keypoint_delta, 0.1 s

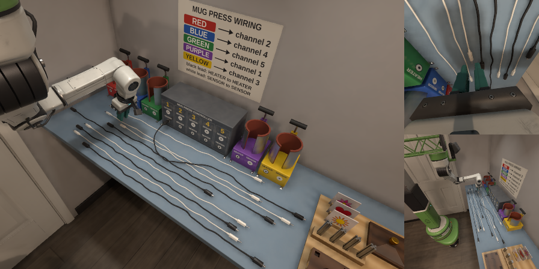R -304 663 788, -28 94 19, -55 0 -83, 17. Base. Camera 736, 5 69 72, 100 -8 0

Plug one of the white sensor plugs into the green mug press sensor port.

R496527503497501497503501504 B500500500
